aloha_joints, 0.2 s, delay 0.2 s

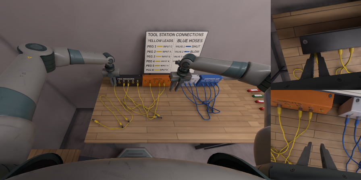R joints 80 51 -95 104 81 -80 55, 583 -299 118, 0 0 -100, 0 -100 0, 30. L joints 89 26 -116 77 97 -64 50, 681 188 63, -3 0 -100, 0 -100 0, 12. Torso joints 830. Base. Head 0 52. Camera 129 -1 698, 61 0 -79, 0 -100 0
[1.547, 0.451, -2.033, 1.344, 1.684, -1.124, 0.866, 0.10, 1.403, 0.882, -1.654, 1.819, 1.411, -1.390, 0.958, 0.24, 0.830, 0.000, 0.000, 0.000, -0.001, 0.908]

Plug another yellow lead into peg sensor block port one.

[1.544, 0.447, -2.028, 1.329, 1.674, -1.117, 0.862, 0.00, 1.402, 0.878, -1.654, 1.808, 1.413, -1.389, 0.952, 0.24, 0.830, 0.000, 0.000, 0.000, -0.002, 0.908]
